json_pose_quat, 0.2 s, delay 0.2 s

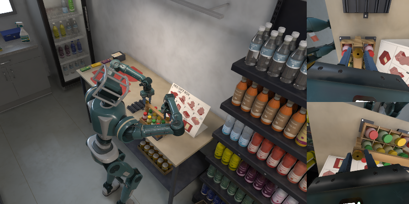R 435 -185 1041, 0 0 -100, -45 89 0, 38. L 432 73 1041, 0 0 -100, 98 -21 0, 38. Base. Camera -511 -1102 2331, 50 57 -65, 77 -63 3
{"right": {"position": [0.435, -0.185, 1.041], "rotation": [0.002, 0.233, -0.973, 0.001], "gripper": 0.038}, "left": {"position": [0.432, 0.073, 1.041], "rotation": [0.000, 0.779, 0.627, 0.001], "gripper": 0.038}, "base": [0.000, 0.000, 0.000]}

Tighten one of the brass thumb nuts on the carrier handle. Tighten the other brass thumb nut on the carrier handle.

{"right": {"rotation": [0.003, 0.233, -0.972, 0.001], "gripper": 0.000}, "left": {"position": [0.432, 0.073, 1.042], "rotation": [0.000, 0.779, 0.628, 0.002], "gripper": 0.000}}
